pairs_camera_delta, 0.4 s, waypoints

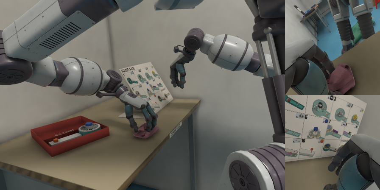R 192 -57 1124, 8 97 22, -38 -17 91, 32, tips 22 32 153, 30 84 155, 6 84 154. L 0 140 913, 24 96 14, -85 15 50, 42, tips 22 -27 153, 30 -88 155, 6 -90 154. Base. Camera 358, -8 -97 -21

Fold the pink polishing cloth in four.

R: position x=+0 y=+0 z=+0 thumb thumb_x=+0 thumb_y=+0 thumb_z=+0 index index_x=+0 index_y=+0 index_z=+0 middle middle_x=+0 middle_y=+0 middle_z=+0 | L: position x=-4 y=+1 z=+2 rotation rx=+0.6 ry=-0.4 rz=+1.6 grip=-12 thumb thumb_x=+0 thumb_y=-5 thumb_z=+0 index index_x=+0 index_y=+7 index_z=+0 middle middle_x=+0 middle_y=+6 middle_z=+0 | base forward=+0 left=+0 turn_left=+0.0
